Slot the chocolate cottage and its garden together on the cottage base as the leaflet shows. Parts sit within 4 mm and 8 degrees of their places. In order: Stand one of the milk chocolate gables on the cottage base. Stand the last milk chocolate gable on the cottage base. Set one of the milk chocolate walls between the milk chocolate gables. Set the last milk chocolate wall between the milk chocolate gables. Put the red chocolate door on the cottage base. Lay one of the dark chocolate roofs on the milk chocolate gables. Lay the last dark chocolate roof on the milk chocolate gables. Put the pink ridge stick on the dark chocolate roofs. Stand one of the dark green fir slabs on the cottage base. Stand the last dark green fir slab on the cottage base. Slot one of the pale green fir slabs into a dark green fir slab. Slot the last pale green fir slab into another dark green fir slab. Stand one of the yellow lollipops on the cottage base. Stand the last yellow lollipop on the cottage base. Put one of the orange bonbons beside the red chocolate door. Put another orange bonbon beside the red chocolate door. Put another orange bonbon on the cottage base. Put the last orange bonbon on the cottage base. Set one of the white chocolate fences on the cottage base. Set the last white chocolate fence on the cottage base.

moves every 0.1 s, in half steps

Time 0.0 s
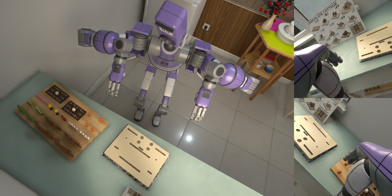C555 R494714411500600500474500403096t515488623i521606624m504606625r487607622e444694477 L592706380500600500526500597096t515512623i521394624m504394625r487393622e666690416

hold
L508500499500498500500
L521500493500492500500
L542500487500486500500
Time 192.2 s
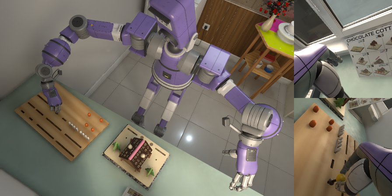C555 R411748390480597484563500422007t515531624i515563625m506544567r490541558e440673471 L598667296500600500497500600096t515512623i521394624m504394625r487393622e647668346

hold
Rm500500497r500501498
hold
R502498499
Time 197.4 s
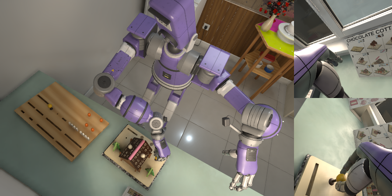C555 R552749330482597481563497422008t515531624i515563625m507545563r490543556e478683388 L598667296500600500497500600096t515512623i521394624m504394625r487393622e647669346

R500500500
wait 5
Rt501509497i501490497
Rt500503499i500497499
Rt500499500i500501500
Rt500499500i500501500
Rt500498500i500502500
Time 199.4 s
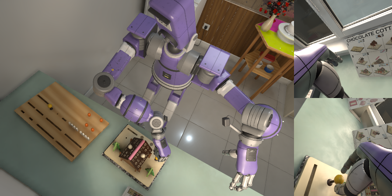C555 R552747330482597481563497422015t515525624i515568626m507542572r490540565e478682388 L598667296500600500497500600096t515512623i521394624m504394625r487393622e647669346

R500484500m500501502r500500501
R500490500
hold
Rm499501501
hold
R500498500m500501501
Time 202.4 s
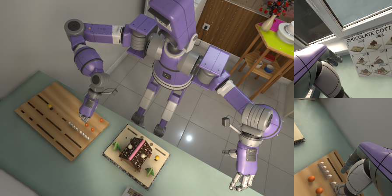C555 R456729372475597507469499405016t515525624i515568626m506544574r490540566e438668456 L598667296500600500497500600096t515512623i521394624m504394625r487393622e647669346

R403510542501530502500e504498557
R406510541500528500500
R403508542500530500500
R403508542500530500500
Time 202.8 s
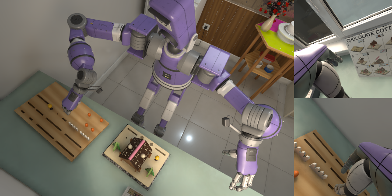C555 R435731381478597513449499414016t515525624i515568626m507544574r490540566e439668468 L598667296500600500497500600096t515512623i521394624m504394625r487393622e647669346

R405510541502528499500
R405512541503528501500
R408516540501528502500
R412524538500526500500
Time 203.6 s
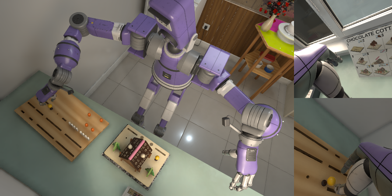C555 R401743396484596521422501437016t515525624i515568626m507544574r490540566e440670472 L598667296500600500497500600096t515512623i521394624m504394625r487393622e647669346

R497514499498502501500
hold
hold
hold
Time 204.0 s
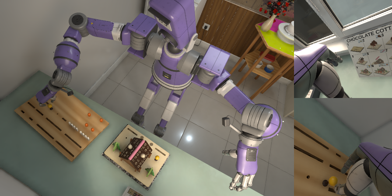C555 R401744396484597520422500438016t515525624i515568626m507544574r490540566e439670472 L598667296500600500497500600096t515512623i521394624m504394625r487393622e647669346

R501508502
R501516502
R500522500
R500524500500498500500
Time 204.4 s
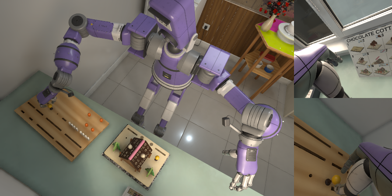C555 R401748396484597520422500437016t515525624i515568626m506544574r490540566e439671471 L598667296500600500497500600096t515512623i521394624m504394625r487393622e647669346

R501522502
R501516502
R500508500
hold
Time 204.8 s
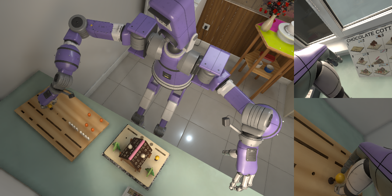C555 R401751396484597520422500437016t515525624i515568626m506544574r490540566e439672470 L598667296500600500497500600096t515512623i521394624m504394625r487393622e647669346

hold
Rt500503500i500497500
Rt500505500i500495500
Ri500495500
Rt500504500i500494500
Rt500501500i500498500
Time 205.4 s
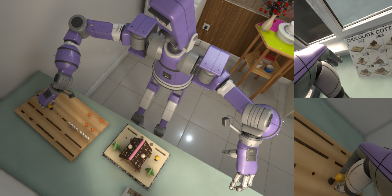C555 R401751396484597520422500437010t515529625i515564626m507544574r490540566e439672470 L598667296500600500497500600096t515512623i521394624m504394625r487393622e647669346

Rt500505499i501494498m500500499r500500499
R500502500t501510497i502489496m500500497r500500497
Rt501513496i502487496
R500500500i502489496m500500497r500500497
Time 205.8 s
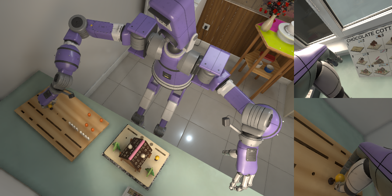C555 R401751396484597520422500437008t515530624i516562625m507544572r490541564e439672470 L598667296500600500497500600096t515512623i521394624m504394625r487393622e647669346

R500492500t501513496i502488496m500500497r500500497
R500484500m500500497r500500497
R500482500m500500497r500500497
R500482500
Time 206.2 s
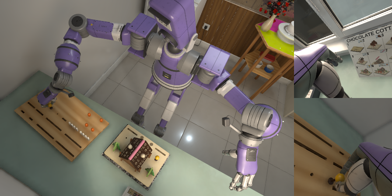C555 R401748396484597520423500437007t515531624i516562625m507544568r490541560e439671471 L598667296500600500497500600096t515512623i521394624m504394625r487393622e647669346

Rm500500497r500501497
hold
Rm500500497
Rm500500497r500501499
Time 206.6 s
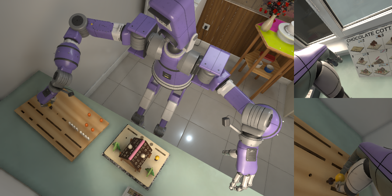C555 R401747396484597520422500437008t515531624i516562625m507544564r490542557e439671471 L598667296500600500497500600096t515512623i521394624m504394625r487393622e647669346

R500498500
R504484498
R511470495
R536464487500494500500
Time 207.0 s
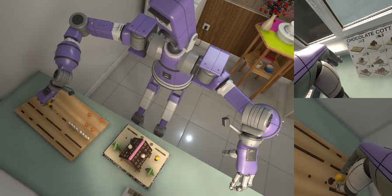C555 R403743396484597520423500437007t515531624i516562625m507544563r490542556e440670472 L598667296500600500497500600096t515512623i521394624m504394625r487393622e647669346

R564464476500490500500
R585472469500488500500
R600486463500488500500
R601498463500488500500e493498466
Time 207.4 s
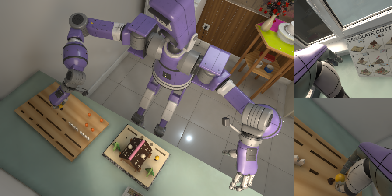C555 R422738389481597518429500430007t515531624i516562625m507544563r490542556e439670471 L598667296500600500497500600096t515512623i521394624m504394625r487393622e647669346

R603502462502486499500e492500454
R603504462502486499500e491502447
R602506464501486497500
R600504463499486498500
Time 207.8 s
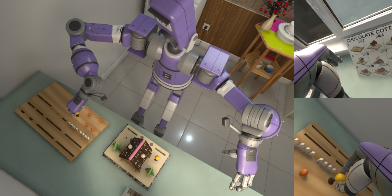C555 R444739381480597517437500422007t515531624i516562625m507544563r490542556e438671460 L598667296500600500497500600096t515512623i521394624m504394625r487393622e647669346

R601506463500486500500
R603504462500486500500e503508417
R601504463502486499500
R603504462502486499500
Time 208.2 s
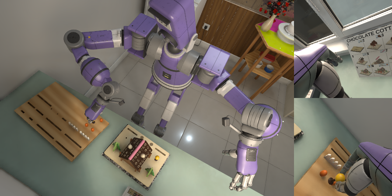C555 R467740373478596515445500416007t515531624i516562625m507544563r490542556e439673442 L598667296500600500497500600096t515512623i521394624m504394625r487393622e647669346

R602506464501486497500
R604504464499486498500e532516405
R605504461500486500500e541512399
R603506462500486500500e549518404
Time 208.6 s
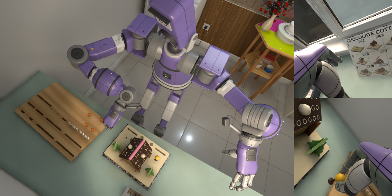C555 R490741365477597512455501411007t515531624i516562625m507544563r490542556e446677421 L598667296500600500497500600096t515512623i521394624m504394625r487393622e647669346

R602510464499486498500e555522413
R590512467499486498500
R577516473500488500500
R551520481500492500500
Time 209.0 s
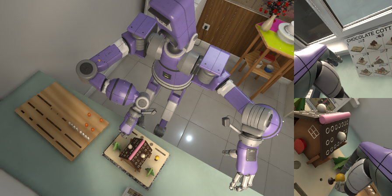C555 R508744358476597510463501407007t515531624i516562625m507544563r490542556e458682405 L598667296500600500497500600096t515512623i521394624m504394625r487393622e647669346

R529520490
R509512496
hold
hold
Rt502512497m500501500r500501499
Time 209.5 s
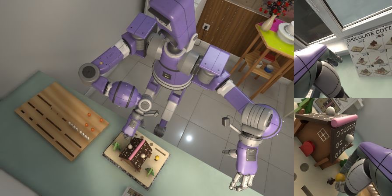C555 R510746358477597510464501407007t515531624i516562625m507544563r490542556e461685402 L598667296500600500497500600096t515512623i521394624m504394625r487393622e647669346

hold
R498504501
R498508501
R498512501
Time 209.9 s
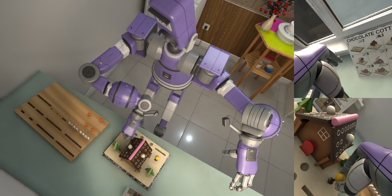C555 R510747358477597510464501407008t516531624i516562625m507545563r490543555e461685402 L598667296500600500497500600096t515512623i521394624m504394625r487393622e647669346

R498512501
R500510500
R500508500
hold
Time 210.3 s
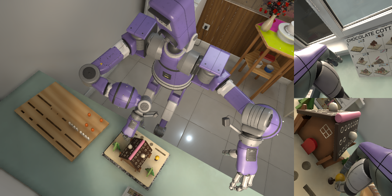C555 R510749358477597510464501407008t516531624i516562625m507545563r490543555e461686403 L598667296500600500497500600096t515512623i521394624m504394625r487393622e647669346

R500500500
hold
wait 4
Rt501510497i501490497
Rt500504499i500496499
